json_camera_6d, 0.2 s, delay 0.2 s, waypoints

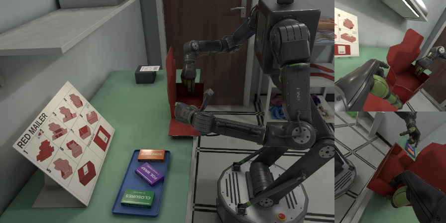R 132 -119 1407, 4 84 55, -18 55 -82, 6, tips 15 34 124, 23 55 124, 6 56 124, -10 43 53, -22 42 50. L 93 -12 1105, 30 -3 95, 92 29 -27, 72, tips 15 12 123, 16 -106 123, 6 -44 74, -10 -41 66, -21 -39 59. Base. Camera 1517, -8 -84 -53
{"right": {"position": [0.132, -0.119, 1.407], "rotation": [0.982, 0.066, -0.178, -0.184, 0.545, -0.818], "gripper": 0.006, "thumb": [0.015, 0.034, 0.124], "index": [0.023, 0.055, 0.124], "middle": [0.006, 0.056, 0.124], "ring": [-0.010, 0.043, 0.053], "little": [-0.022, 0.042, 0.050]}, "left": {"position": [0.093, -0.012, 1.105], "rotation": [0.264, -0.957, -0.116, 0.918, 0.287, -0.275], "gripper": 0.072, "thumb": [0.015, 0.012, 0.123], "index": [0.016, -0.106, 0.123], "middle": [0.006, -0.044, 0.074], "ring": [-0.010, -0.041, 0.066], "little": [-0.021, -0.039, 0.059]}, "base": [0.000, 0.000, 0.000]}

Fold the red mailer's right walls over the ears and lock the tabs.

{"right": {"position": [0.139, -0.104, 1.419], "rotation": [0.979, 0.036, -0.200, -0.186, 0.551, -0.814], "gripper": 0.000, "thumb": [0.016, 0.045, 0.121], "index": [0.022, 0.054, 0.123], "middle": [0.006, 0.056, 0.123], "ring": [-0.010, 0.043, 0.056], "little": [-0.021, 0.042, 0.051]}, "left": {"position": [0.106, 0.014, 1.078], "rotation": [0.511, -0.858, 0.055, 0.726, 0.397, -0.561], "gripper": 0.072, "thumb": [0.016, 0.013, 0.123], "index": [0.016, -0.106, 0.124], "middle": [0.006, -0.044, 0.075], "ring": [-0.010, -0.041, 0.065], "little": [-0.021, -0.039, 0.059]}, "base": [0.000, -0.001, 0.000]}
